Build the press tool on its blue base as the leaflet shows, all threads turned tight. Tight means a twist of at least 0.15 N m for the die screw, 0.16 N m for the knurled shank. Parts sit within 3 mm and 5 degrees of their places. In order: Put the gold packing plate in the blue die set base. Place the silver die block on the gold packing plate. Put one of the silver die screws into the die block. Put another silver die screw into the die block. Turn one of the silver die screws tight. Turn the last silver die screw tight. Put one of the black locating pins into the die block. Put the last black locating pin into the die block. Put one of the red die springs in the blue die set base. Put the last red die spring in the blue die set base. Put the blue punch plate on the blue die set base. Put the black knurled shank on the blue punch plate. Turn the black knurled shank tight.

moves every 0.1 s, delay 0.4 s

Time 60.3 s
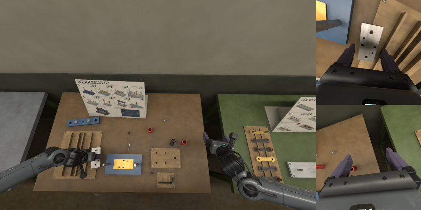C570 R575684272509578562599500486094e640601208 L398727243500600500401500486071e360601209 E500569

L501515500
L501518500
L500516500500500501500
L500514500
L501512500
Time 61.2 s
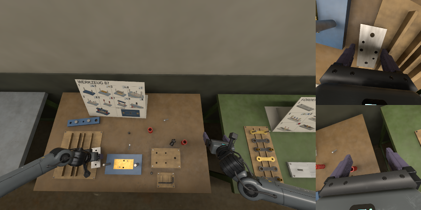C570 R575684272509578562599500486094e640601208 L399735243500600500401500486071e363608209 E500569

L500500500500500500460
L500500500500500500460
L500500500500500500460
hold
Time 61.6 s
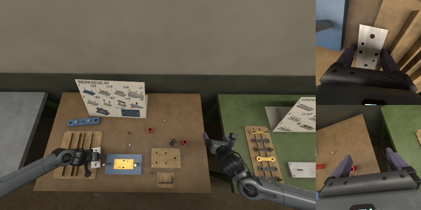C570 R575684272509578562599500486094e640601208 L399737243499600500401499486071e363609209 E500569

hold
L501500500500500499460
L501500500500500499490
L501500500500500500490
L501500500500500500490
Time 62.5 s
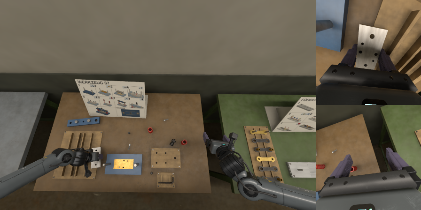C570 R575684272509578562599500486094e640601208 L399737243499600500401499486058e363609209 E500569

L502488501500503499500
L506477504500508499500
L516478512500522500500
L527483518501537500500
L537488519501544500500
L537491517500545500500
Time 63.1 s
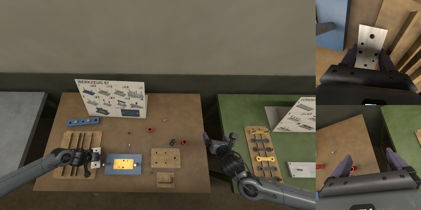C570 R575684272510578562599499486094e640601208 L400734243500600500401500489058e363608209 E500569

L538492516500545500500e514515523
L539491515501545500500e515514524
L543490510501545500500e517515523
L546490502500544500500e519516522
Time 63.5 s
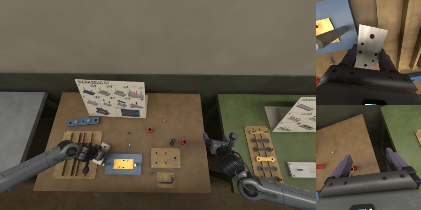C570 R575684272509578562599500486094e640601208 L414728251500600500415500552058e366611216 E500569

L546490487500540500500e518515516
L540492472500533500500e513512508
L524496456500520500500e503506494
L508499452500507499500e493500483
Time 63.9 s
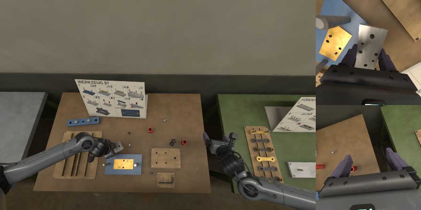C570 R575684272510578562599500485094e640601208 L431726255500600501460499592058e371616224 E500569

L498505464e493499484
L498510483500500500500e499502492
L500508495e502502497
L500503497
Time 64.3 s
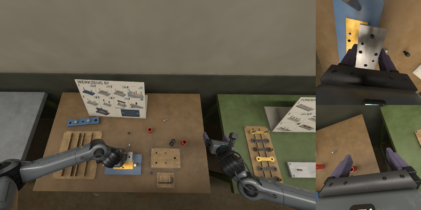C570 R575684272510578562599499485094e640601208 L445724241500600501501499600058e376622227 E500569

L499499498
hold
hold
L500498500
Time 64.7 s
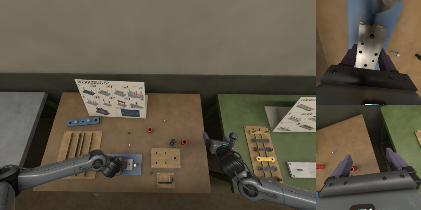C570 R575684272510578562599499485094e640601208 L445728233500600501501499600058e375622222 E500569

L499500501
L499501501
L499502501500499500500
L500502500
L500502500
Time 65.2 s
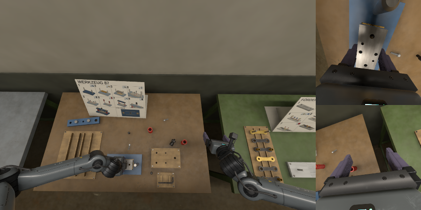C570 R575684272509578562599500486094e640601208 L445729233500600501501499600058e375622222 E500569

L500502500
L500502500
L500502500
hold
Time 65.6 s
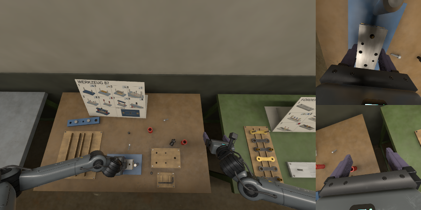C570 R575684272509578562599500486094e640601208 L445731233500600501500499600058e376623222 E500569

L500499500
hold
hold
L500497500
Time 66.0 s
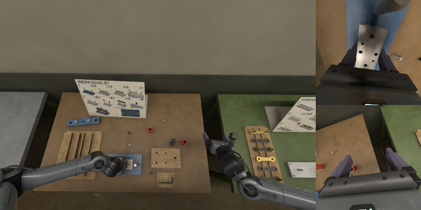C570 R575684272509578562599500486094e640601208 L445733233500600501500499600058e376624222 E500569

hold
hold
hold
L500500500500500500510
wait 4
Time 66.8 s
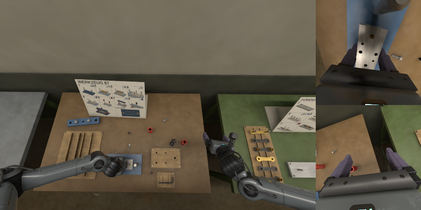C570 R575684272509578562599500486094e640601208 L445733233500600501500499600058e376624222 E500569

hold
L500496500
L500486501500501500500
L504478506501508498500
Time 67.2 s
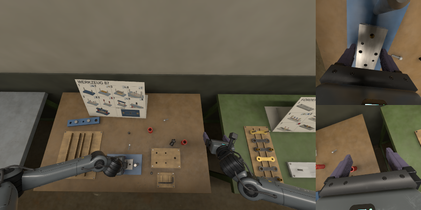C570 R575684272509578562599500486094e640601208 L445733233500600501500499600068e376624222 E500569

L513474516502521496500
L521475525504533494492
L527483532505539493500
L530491535506540494481
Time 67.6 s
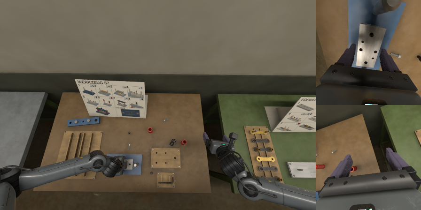C570 R575684272509578562599500486094e640601208 L445728234500600501503499600068e375623222 E500569

L532495537508540494500
L533497539510541494471e515499527
L532498539511540494500e516498528
L533498539513540495491e517498527
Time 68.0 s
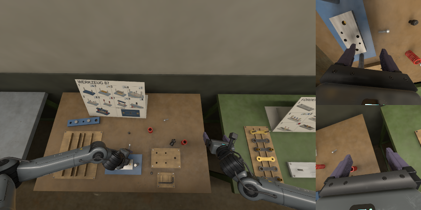C570 R575684272509578562599500486094e640601208 L455720245511599504551491586068e376620229 E500569

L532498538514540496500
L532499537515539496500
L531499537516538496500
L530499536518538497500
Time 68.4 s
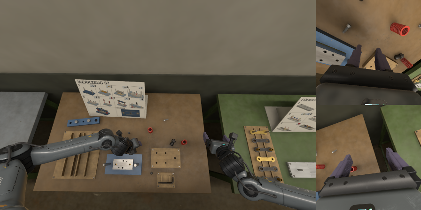C570 R575684272509578562599500485094e640601208 L469718263524597509589475538033e382620241 E500569

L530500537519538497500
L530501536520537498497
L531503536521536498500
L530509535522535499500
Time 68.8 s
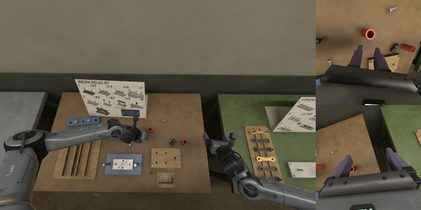C570 R575684272510578562599500485094e640601208 L483718280536592514591468475033e391619252 E500569

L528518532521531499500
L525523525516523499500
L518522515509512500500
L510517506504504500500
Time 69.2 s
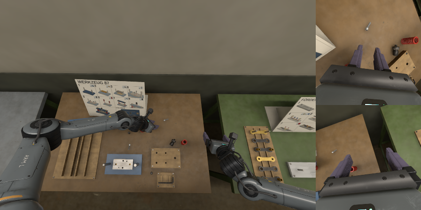C570 R575684272510578562599500485094e640601208 L497719296548586518560483422033e402617262 E500569

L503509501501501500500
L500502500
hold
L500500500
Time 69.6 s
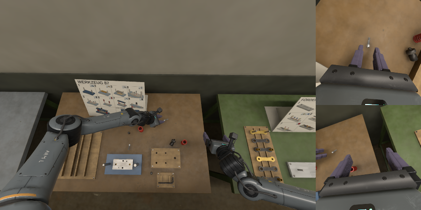C570 R575684272510578562599499485094e640601208 L507728306554582520535500406030e417620266 E500569

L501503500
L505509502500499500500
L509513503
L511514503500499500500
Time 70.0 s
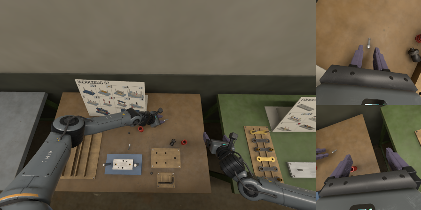C570 R575684272509578562599500486094e640601208 L507729306554582520534500406030e420622266 E500569

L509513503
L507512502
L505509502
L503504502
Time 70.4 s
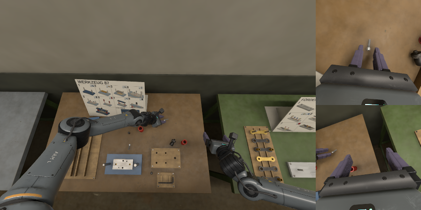C570 R575684272510578562599500485094e640601208 L510734307554582520535500406030e424624265 E500569

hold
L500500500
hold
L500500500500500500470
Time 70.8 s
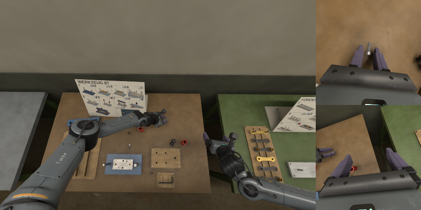C570 R575684272510578562599500485094e640601208 L512738308553582521536500407030e431627263 E500569

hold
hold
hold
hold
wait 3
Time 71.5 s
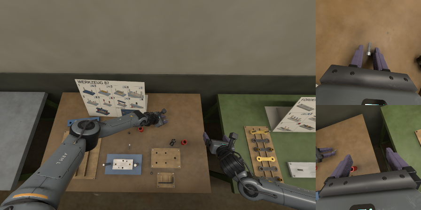C570 R575684272509578562599500486094e640601208 L513738308553582521536500407029e432627263 E500569

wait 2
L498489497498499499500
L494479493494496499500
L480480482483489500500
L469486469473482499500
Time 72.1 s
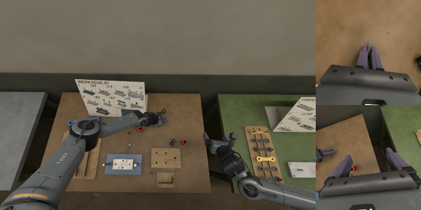C570 R575684272509578562599500486094e640601208 L513738308553582521536500407012e432627263 E500569

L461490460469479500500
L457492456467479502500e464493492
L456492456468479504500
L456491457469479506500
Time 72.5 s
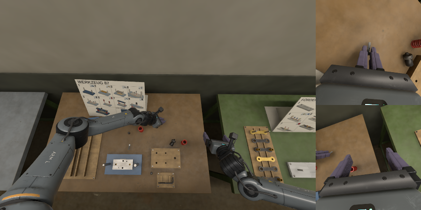C570 R575684272509578562599500486094e640601208 L507731302552584512547483413012e423624265 E500569

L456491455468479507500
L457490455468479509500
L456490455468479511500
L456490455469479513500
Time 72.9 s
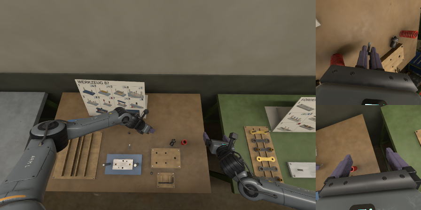C570 R575684272509578562599500486094e640601208 L488727283549586488572452449012e406621261 E500569

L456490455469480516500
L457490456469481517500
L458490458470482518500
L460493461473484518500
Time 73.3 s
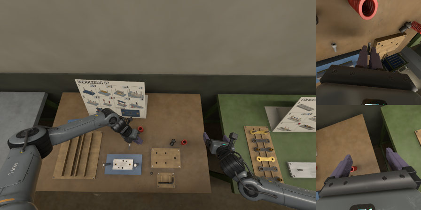C570 R575684272509578562599500486094e640601208 L469722264545581463588452500012e394619254 E500569

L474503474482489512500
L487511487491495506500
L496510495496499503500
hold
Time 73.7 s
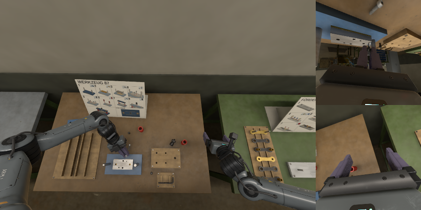C570 R575684272509578562599500486094e640601208 L450718244539570440590486542012e386618249 E500569

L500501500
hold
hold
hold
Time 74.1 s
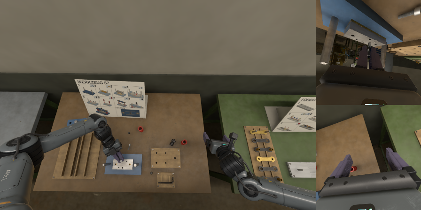C570 R575684272509578562599500486094e640601208 L444721239537565434587500549012e387620247 E500569

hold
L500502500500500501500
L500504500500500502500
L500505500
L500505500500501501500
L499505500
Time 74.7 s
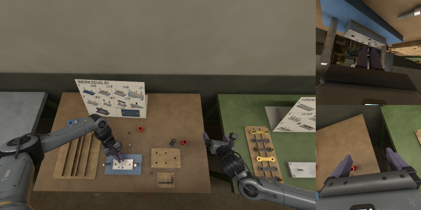C570 R575684272509578562599500486094e640601208 L444721239537565434587500549012e388620247 E500569

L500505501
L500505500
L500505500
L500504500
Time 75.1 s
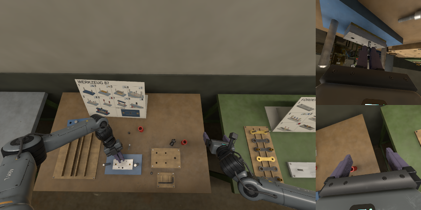C570 R575684272509578562599500486094e640601208 L444723239536566434587502549012e389621248 E500569

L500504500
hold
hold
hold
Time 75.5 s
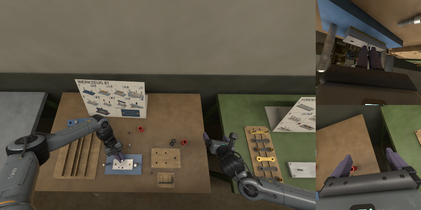C570 R575684272509578562599500486094e640601208 L444725239535566434587502548012e391622248 E500569

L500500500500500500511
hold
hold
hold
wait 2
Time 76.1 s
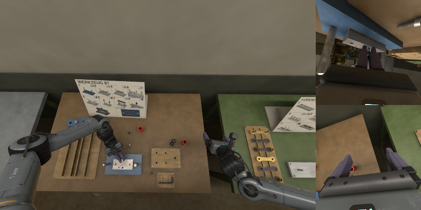C570 R575684272509578562599500486094e640601208 L444726239535566434587502548012e392623249 E500569

L499495502
L497485506
L498483517504506500504e498486512
L504489531509516500500e514483529
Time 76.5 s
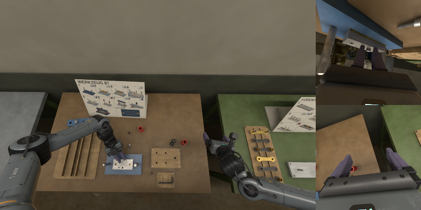C570 R575684272509578562599500486094e640601208 L444726239535566434587502548023e392623249 E500569

L512498541512524501508e534486540
L516504546512528502500e551487544
L515509545511530502500e562490539
L514513542508529502500
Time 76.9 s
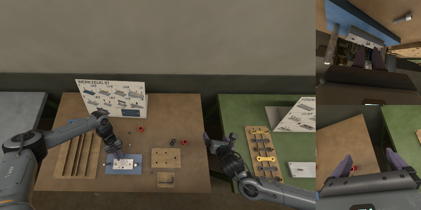C570 R575684272509578562599500486094e640601208 L444721244531569434591500542023e390619251 E500569

L510515527505522502500
L505517507503511501500
L498516495
hold
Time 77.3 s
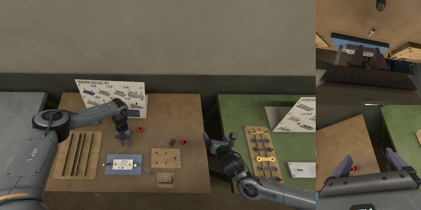C570 R575684272510578562599500485094e640601208 L450724264502580440600498500031e410614268 E500569

L501501500500500500500
hold
hold
L499507494
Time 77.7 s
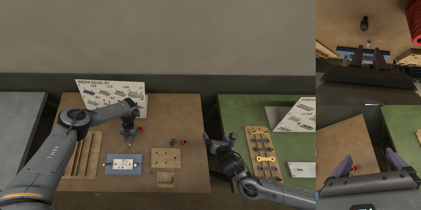C570 R575684272509578562599500486094e640601208 L451730267492582443599500485031e426616271 E500569

L498513489500501500500
L499515487
L499513490500501501500
L499512492
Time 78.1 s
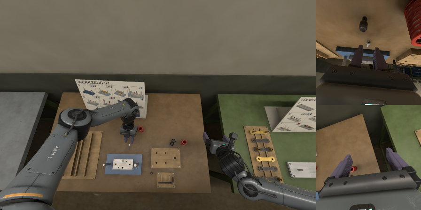C570 R575684272509578562599500486094e640601208 L452730267492582443599500485031e427617271 E500569

L499510493
L499506495
hold
hold
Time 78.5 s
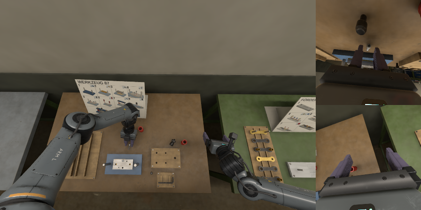C570 R575684272509578562599500486094e640601208 L451737262490582443599501484031e428620268 E500569

L500500501500500500469
hold
hold
hold
hold
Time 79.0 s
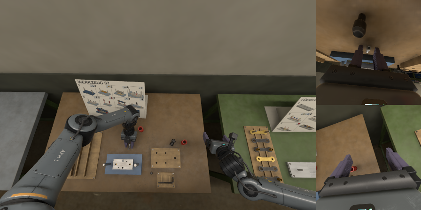C570 R575684272509578562599500486094e640601208 L451739261490582443599500483031e429622267 E500569

hold
hold
hold
L500489500501500499500
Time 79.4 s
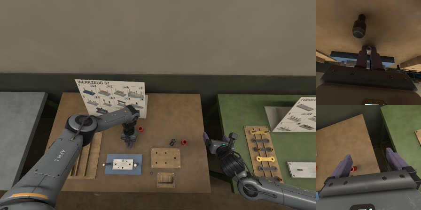C570 R575684272509578562599500486094e640601208 L451739261490582443599500483013e430622267 E500569

L499478499503500498500
L497473499508501496500
L498472498512502493500e441481493
L499472497516503491500e436487480
L498475496521504489500e436487473
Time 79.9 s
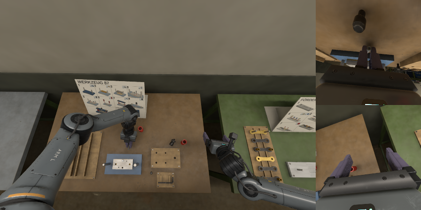C570 R575684272509578562599500486094e640601208 L451735261491583445599500483012e427621268 E500569

L498480495524505488500e442484469
L499486495524505488500
L499492494525505488500
L499497492526505489500
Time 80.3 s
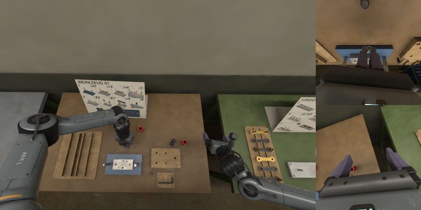C570 R575684272509578562599500486094e640601208 L450723260499593464597493479012e402613265 E500569

L498498490525505490500e464497449
L498499489523505491500e470502444
L497499489523504492500e479506446
L496499487523504493500e487509451
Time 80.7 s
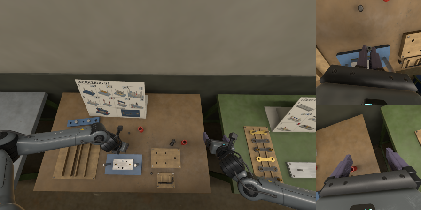C570 R575684272509578562599500486094e640601208 L449718258514599501594487467012e379607249 E500569

L495498483523504493500e495513457
L494498476524504493500e501516464
L494499466526503494500
L495501457522502495500
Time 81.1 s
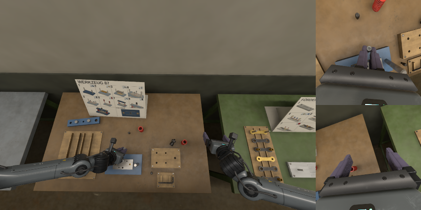C570 R575684272509578562599500486094e640601208 L448717253527591533590489457012e366607227 E500569

L498504452513502497500
L501509460
L502514477
L502513491
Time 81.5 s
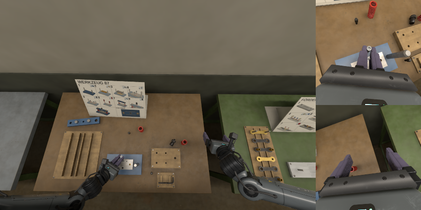C570 R575684272509578562599500486094e640601208 L444716241536571560587497451012e366613211 E500569

L501507497
L500503499
hold
L500500500
